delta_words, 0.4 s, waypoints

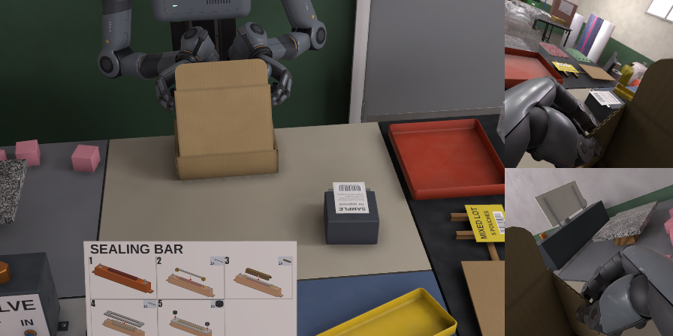R -216 1084 1665, 28 43 -86, -94 -5 -33, 0, tips 19 41 123, 24 58 125, 6 54 124, -14 43 56. L 20 1086 1684, -25 45 -86, -95 5 31, 0, tips 18 -39 123, 24 -57 126, 6 -54 124, -14 -43 56. Base. Camera 1256, -1 61 79, 100 2 0

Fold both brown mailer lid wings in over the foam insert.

R left 2 down 35 away 18 tipnear 6 cw 8 tipleft 2 open 1t499510496i499491497m500497498r500500500 L right 1 down 36 away 18 tipnear 4 cw 8 tipright 1t499489497i499511496m500505498r500500500 B500500500
